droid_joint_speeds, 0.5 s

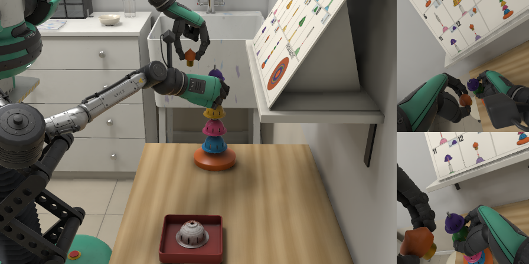R joints 52 39 -59 104 27 -40 103, 586 2 213, 22 80 -55, 96 -26 0, 24, tips 15 19 125, 15 72 126, 7 43 74, -10 40 66, -21 39 60. L joints 115 25 -99 102 69 -85 90, 525 18 310, 0 1 -100, -98 -22 0, 23, tips 15 -25 124, 24 -63 125, 7 -63 125, -10 -43 56, -22 -42 51. Torso joints 258. Base. Camera 590 -1102 653, -4 89 -45, 100 4 -1

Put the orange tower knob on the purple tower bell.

[-0.02, -0.01, 0.00, -0.02, -0.02, 0.03, 0.00, 0.93, 0.004, 0.038, -0.010, 0.006, -0.034, -0.011, 0.000, 0.000, -0.011, 0.000, 0.001, -0.010, 0.001, 0.001, -0.007, 0.02, -0.26, 0.00, -0.60, 0.07, 0.06, -0.25, 0.93, 0.002, -0.010, -0.004, -0.001, 0.005, -0.002, -0.002, 0.005, -0.001, 0.000, 0.000, 0.000, 0.000, 0.000, 0.000, 0.000, 0.000, 0.000, 0.000]
